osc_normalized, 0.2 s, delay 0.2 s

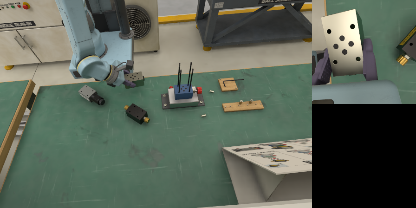R 379 232 84, -9 66 -74, 99 15 1, 46. Base. Camera 873 330 654, -56 -1 -83, 6 100 -5

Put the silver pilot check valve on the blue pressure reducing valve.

[0.012, 0.167, 0.213, 0.002, -0.006, -0.037, 0.00, 0.000, 0.000, 0.000]
